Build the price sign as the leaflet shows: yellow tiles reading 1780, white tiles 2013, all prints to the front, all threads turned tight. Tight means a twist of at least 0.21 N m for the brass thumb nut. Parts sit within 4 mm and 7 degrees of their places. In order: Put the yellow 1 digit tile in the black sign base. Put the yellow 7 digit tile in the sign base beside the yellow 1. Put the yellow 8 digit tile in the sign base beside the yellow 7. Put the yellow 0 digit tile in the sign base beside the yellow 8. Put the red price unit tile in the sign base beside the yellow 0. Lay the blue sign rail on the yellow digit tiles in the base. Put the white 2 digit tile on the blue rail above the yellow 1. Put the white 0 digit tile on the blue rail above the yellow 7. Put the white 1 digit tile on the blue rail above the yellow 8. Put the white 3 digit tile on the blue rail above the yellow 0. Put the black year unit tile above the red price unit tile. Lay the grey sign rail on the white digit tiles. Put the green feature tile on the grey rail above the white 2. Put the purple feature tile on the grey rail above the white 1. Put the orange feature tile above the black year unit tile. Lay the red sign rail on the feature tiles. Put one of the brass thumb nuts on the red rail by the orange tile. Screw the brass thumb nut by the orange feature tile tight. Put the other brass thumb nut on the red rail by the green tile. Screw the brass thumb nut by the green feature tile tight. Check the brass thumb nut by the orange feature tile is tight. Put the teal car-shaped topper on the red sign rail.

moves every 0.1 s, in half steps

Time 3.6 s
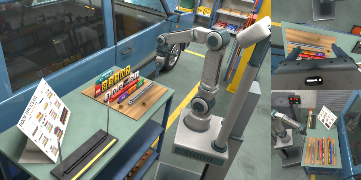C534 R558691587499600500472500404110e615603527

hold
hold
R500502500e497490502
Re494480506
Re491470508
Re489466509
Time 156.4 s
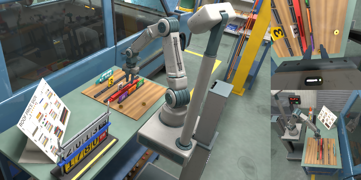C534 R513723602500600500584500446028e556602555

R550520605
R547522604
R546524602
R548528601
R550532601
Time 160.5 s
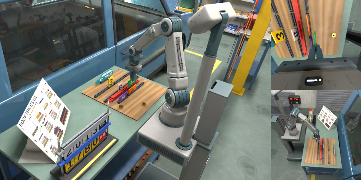C534 R517719602500600501584501446005e559601554

R452480399
R453480400
R455480399
R455480399
R454480398
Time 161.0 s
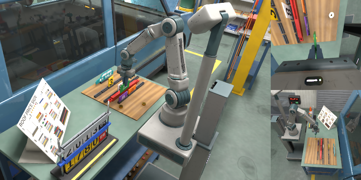C534 R503714573500600501584501446005e558596540

R452480399
R453480400
R455480399
R455480399
R455480399
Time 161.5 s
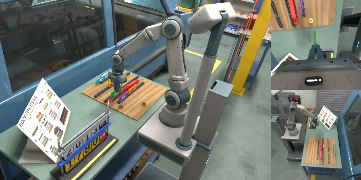C534 R491708547500600501584501446005e556594530

R452480399
R452478399
R453480400
R455480399
R455480399
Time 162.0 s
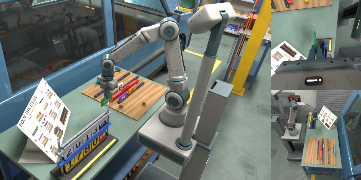C534 R478703521500600500584500446005e551595525

R454480398
R455482399
R456482398
R458480397
R458480397
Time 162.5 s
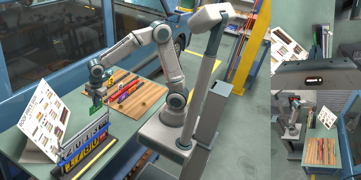C534 R467698494500600500584500446005e541598521

R458482397
R459484395
R459484395
R459484395
R460488396
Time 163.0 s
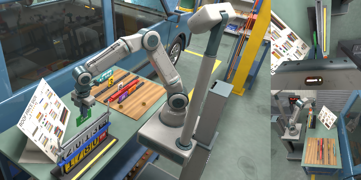C534 R456694467500600500584500446005e527605512

R460492396
R460502396
R463512402
R473526428
R483534457
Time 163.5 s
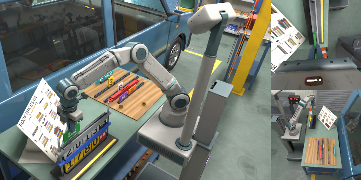C534 R447697444500600500584500446005e513617499

R493524483
hold
hold
hold
R500500500
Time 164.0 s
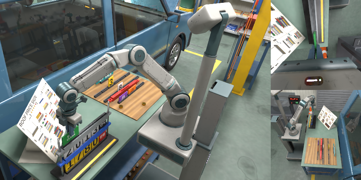C534 R446699442500600500584500446005e512619497

hold
R500502500500502500508
R500506500
R500510500
R500510500
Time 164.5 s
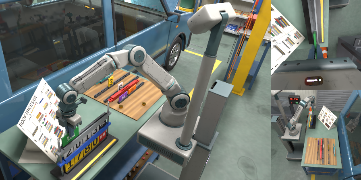C534 R446700442500600500584500446006e511620497

R501510502
R501512502
R500512500
R500512500
R500512500
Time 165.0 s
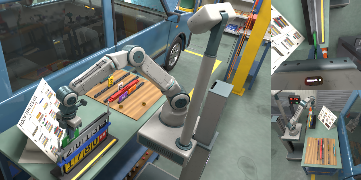C534 R446703442500600500584500446006e511620497

R501510502
hold
R500502500500500500508
R500502500
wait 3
R500502500500500500522
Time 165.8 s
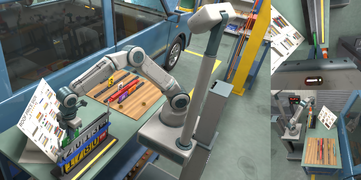C534 R446704442500600500584500446006e510621497

hold
hold
hold
R500492500
R500472500
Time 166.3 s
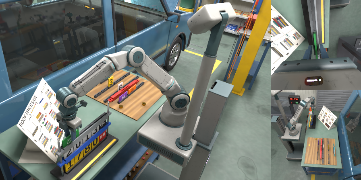C534 R446704442500600500584500446028e510621497

R504450507
R511436528
R518438552
R527464581
R533492599
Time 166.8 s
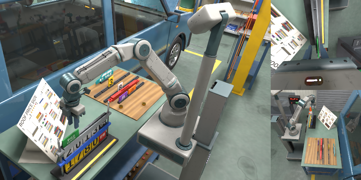C534 R449691452499600500584500446028e518612503

R536512608
R538520607
R537524606
R537526606
R537528606
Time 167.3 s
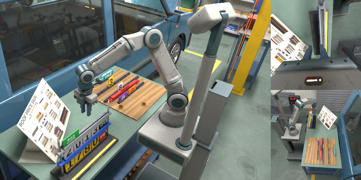C534 R458696477499600500584500446028e531603516

R537528606
R536528604
R536528604
R536530604
R537530603
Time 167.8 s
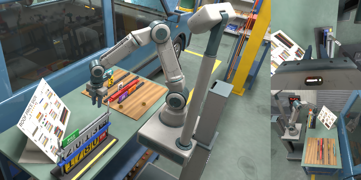C534 R469704507499600500584501446028e541598524

R537530603
R537530603
R537530603
R537530603
R537530603500498500500
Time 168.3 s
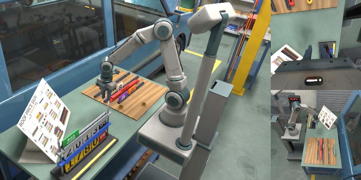C534 R479712533499600500584501446028e546597531

R537532603
R538532605
R539532602
R537532603
R537532603
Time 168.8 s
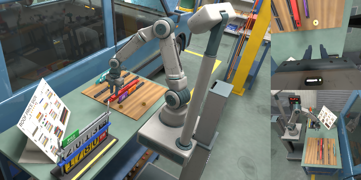C534 R489721560499600500585500447028e548599542

R537534603
R538536600
R537540598
R535546595
R532554585
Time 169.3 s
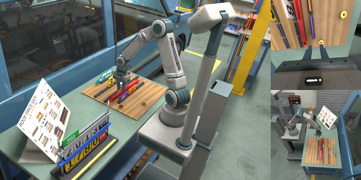C534 R499731586500600500584500446028e548606557

R525558569
R515554542
R507540521
R503520505
R500506500
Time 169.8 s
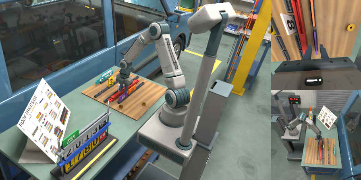C534 R503742596500600500584500446028e546613567

hold
R500500500
R500506500
R500530500
R500546500
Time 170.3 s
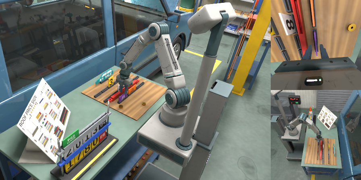C534 R503745596500600500584501446028e544614568

R500542500
R500524500
R500510500
R500504500
hold
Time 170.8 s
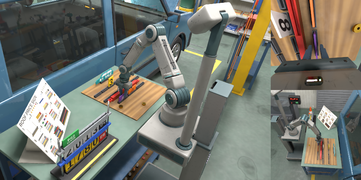C534 R502751596500600500584500446028e541618571

R500500500
R500498500500500500472
hold
R500500500
hold
hold
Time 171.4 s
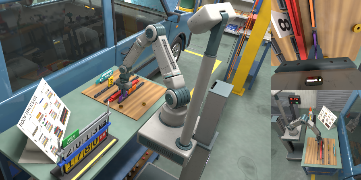C534 R502751596500600500584500446005e541618571

R500486500
R500464500
R497440486
R489424467
R481424442
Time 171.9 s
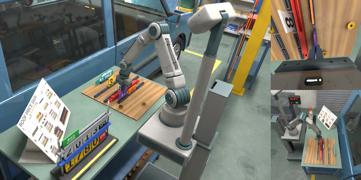C534 R502740594499600500584501446005e546611565

R472432422
R469444409
R467450404500500500500
R468456403
R467460401
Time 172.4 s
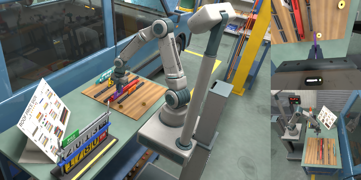C534 R494725571499600501584501446005e547601547

R466460402
R467462401
R466462400
R466462400
R465462401
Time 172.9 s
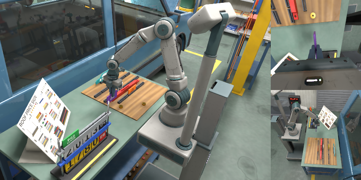C534 R484715545499600501584501446005e548597534

R465464401
R465464401
R466464400
R468462399
R469464400
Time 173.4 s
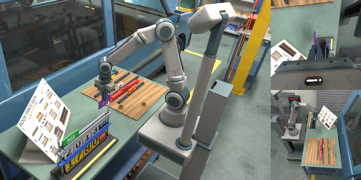C534 R476707521499600501584501446005e547596526

R469464400
R468466399
R470466398
R472470397
R473472396
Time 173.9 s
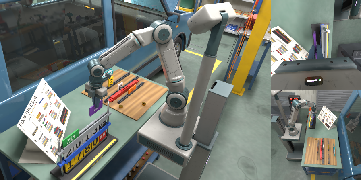C534 R467697492499600500584501446005e540598519

R475476395
R476488396
R478504404
R483520429
R491530459
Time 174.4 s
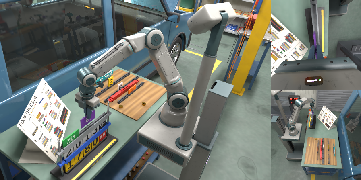C534 R461696467500600500584500447005e529603512

R496524484
hold
hold
hold
hold
